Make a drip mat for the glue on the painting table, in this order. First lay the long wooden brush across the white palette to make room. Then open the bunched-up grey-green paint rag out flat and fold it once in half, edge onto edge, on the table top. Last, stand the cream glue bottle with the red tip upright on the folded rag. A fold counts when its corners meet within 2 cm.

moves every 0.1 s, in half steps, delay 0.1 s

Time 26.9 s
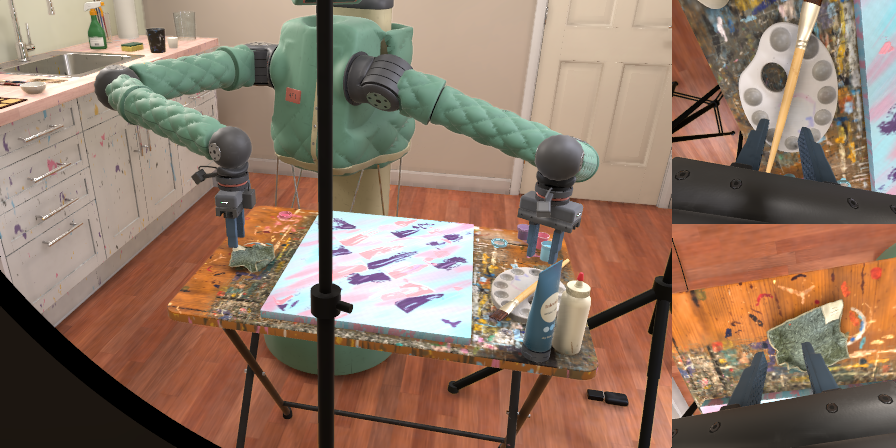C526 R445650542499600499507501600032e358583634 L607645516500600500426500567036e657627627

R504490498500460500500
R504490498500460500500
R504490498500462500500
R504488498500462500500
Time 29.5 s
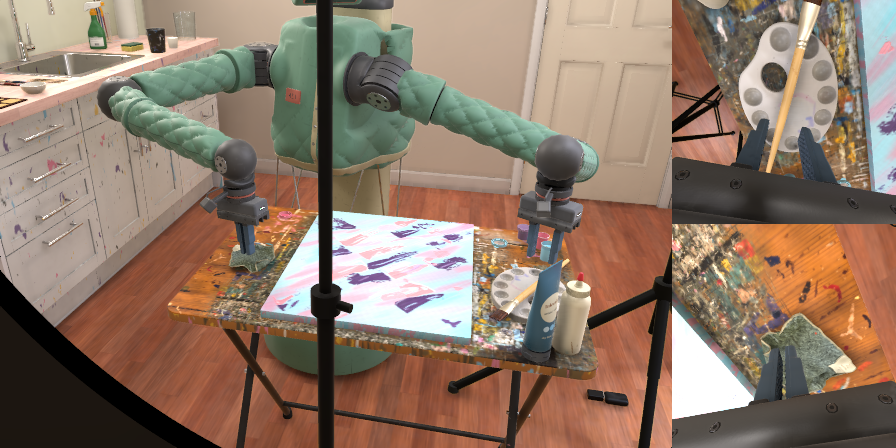C526 R451660543507600496414508551006e358593634 L607645516500600500426500567036e657627627

R502534501498500499512
R506516499497500498500
R508502499495500494520
R510500497494500491500
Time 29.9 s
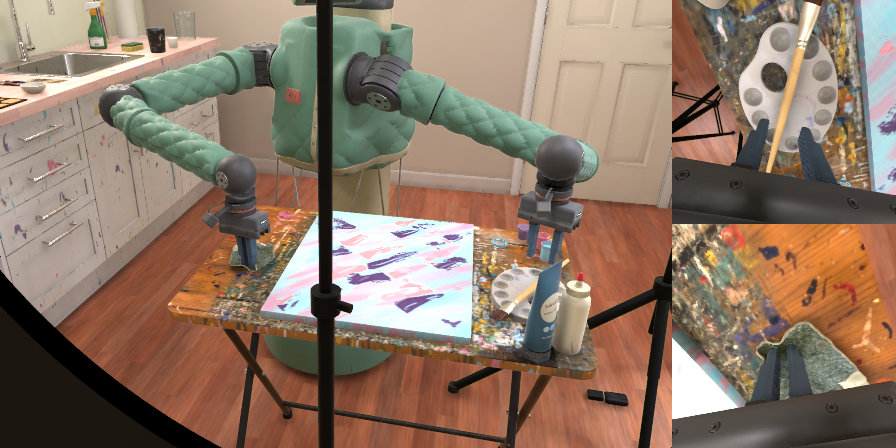C526 R452665542509599494414510550025e358596634 L608645516500600500426500567036e657627627

R508500496496500492506
R508502496504500505500
R510506497510500517514
R514506495510500517500
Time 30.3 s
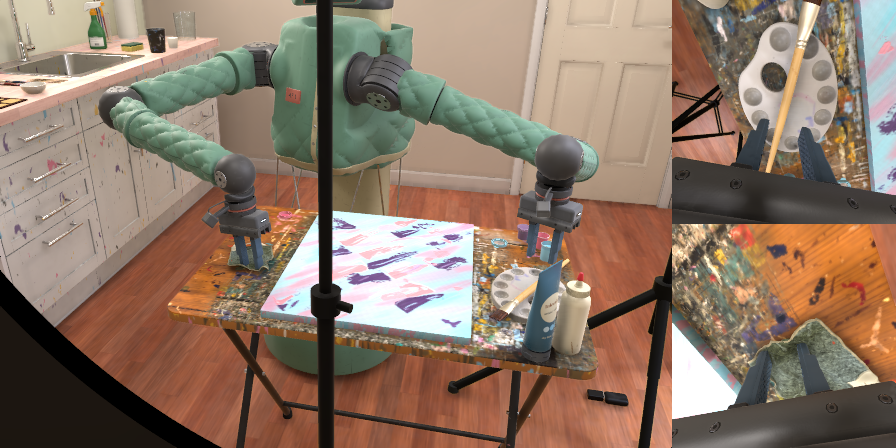C526 R454665541508600495414510550041e362595632 L607645517500600500426500567036e657627627

R514506495506500509514
R514502495502500504500 L498494503
R514502495
hold
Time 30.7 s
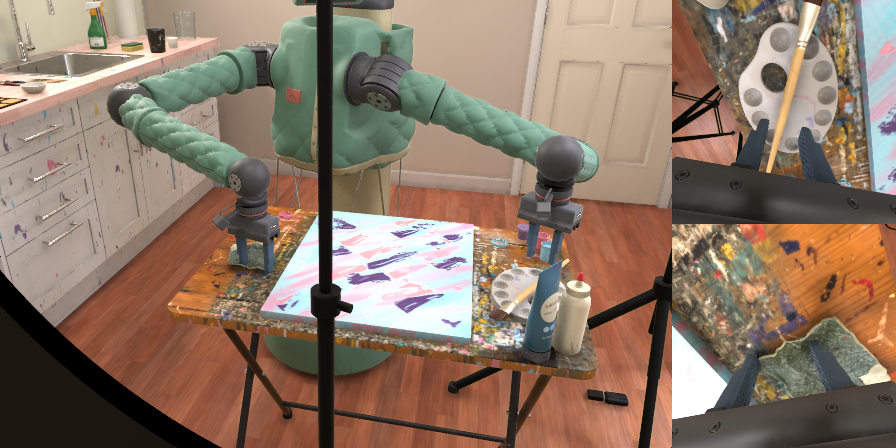C526 R456666539501600499414501551060e367593628 L607645516500600500426500567036e657627627

R504498501
R502480501
R500458503500502497500
R498436506500506500500
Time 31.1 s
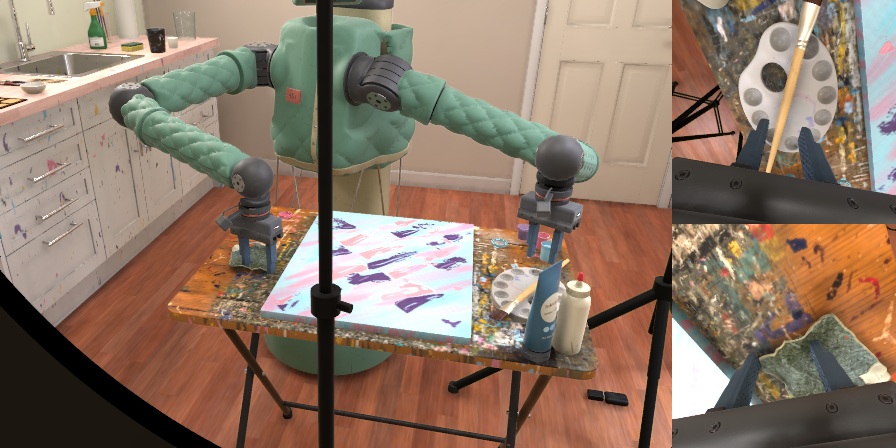C526 R457664539501600499414501551060e367592628 L608645516500600500426500567036e657627627

R494428508500514500464
R490438513500524500500
R487458518500532500500
R486474519500536500500
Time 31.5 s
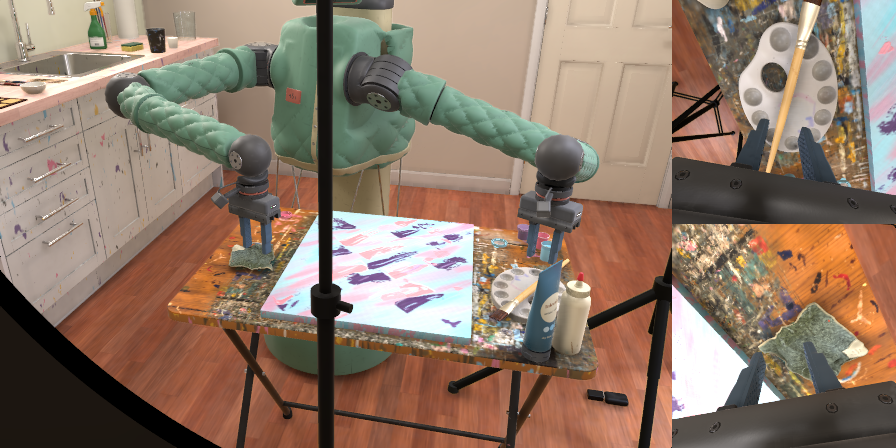C526 R456652541501600499421501561025e364585630 L607645516500600500426500567036e657627627

R486480519500536500500
R486484519500536500500
R486486519500536500500
R487486520502536501500
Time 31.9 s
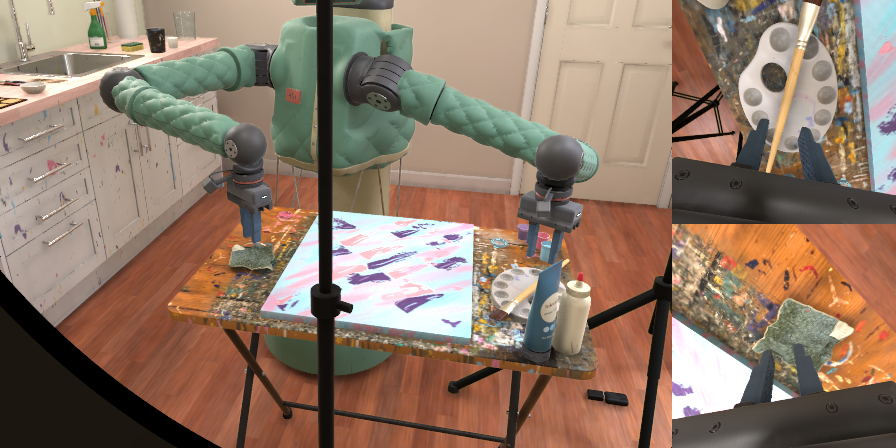C526 R453648544501600499440501580024e361583633 L607645516500600500426500567036e657627627

R486486519502538501500
R484486521500538500500
R484486521500536500500
R486486519500536500500
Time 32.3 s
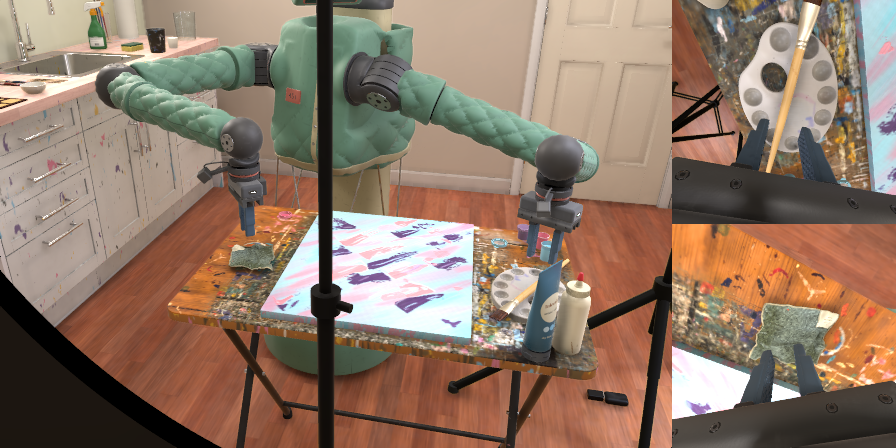C526 R450646548500600499463501593024e357581635 L607645516500600500426500567036e657627627

R487486520500536500500
R486486519500536500500
R487486518501534498500
R490490513503524500500
